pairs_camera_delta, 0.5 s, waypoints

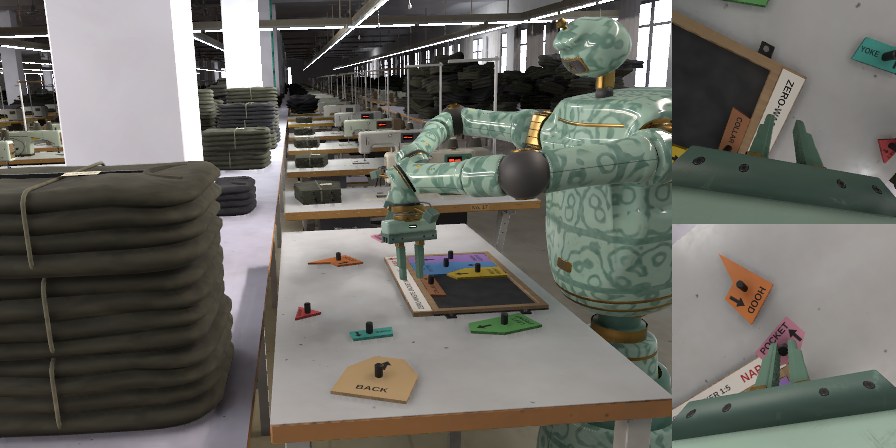R 138 17 1732, -31 90 31, 27 -23 94, 12. L 165 109 1374, 7 99 10, -96 9 -26, 28. Base. Camera 491, -3 -97 -23

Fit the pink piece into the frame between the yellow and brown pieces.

R: position x=+92 y=+34 z=-150 rotation rx=+0.4 ry=+11.1 rz=+2.1 grip=-12 | L: position x=-45 y=+20 z=-75 rotation rx=-5.4 ry=+30.5 rz=+7.5 | base forward=+0 left=+0 turn_left=+0.0
